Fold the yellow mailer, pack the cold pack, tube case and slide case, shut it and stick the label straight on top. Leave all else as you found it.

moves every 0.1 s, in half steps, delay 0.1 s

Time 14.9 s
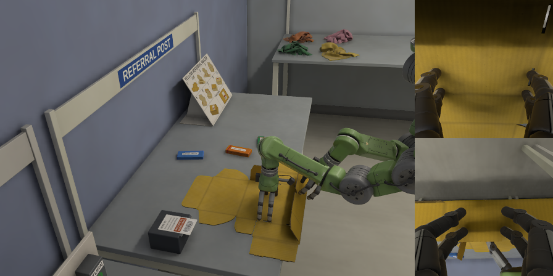C529 R577727550456589514470500404055t518465646i518536647m482535646r482464646e675695560 L543736540498600501470500405126t518575646i518425646m482425647r482574646e604683495

R458534514r500500501 Li500503502r500496502
R472534510r500502501
R481530507 Lt501491504
Rm500503502 Li500506502m500501500
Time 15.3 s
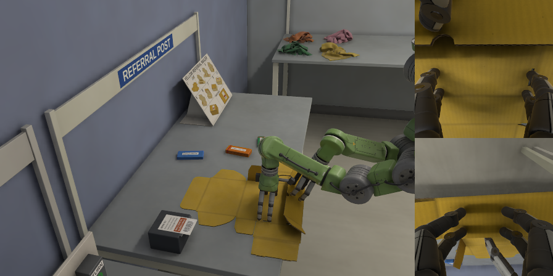C529 R573729552457589513470499404055t518465646i518536647m482534645r482462646e670695559 L543736540497600500471499404126t518575646i518423646m482424646r482574647e604683495

R487528505m500503503r500504502
Rm500504503 Li500507502m500502500
R491524503m500504504 Li500508503m500502501
R500514500m500505504r500505502 Lt502490503
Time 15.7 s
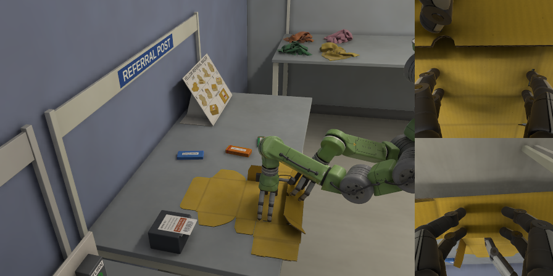C529 R573729552457589513470500404055t518465646i518536647m482534645r482463646e671695559 L543736540498600500471499404126t518575646i518423645m482424646r482575647e604683495

R515502495 Li500509503m500502501
R538488487 Li500509504m500503501r500495502
R557474482m500505501r500500499 Lt502489504i500510504
R566470483r500498499 Lm500503502
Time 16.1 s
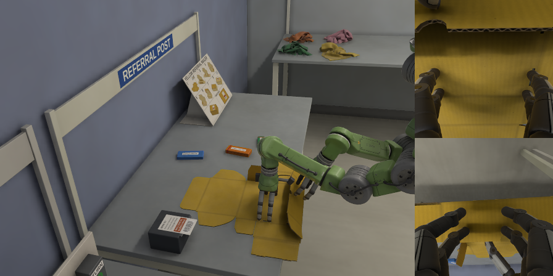C529 R580725550458590513471500404055t518465646i518536647m482538648r482467648e676694560 L542736540498600500470500404126t519576646i518423645m482424646r482575646e604683495

R565468492m500502500 Lt502488504i500511504m500504502r500494502
R555458506m500500499
R540454518496510495500m500498499 Li500512505
R514470527488534489500m500497499 Lt501487504r500494502
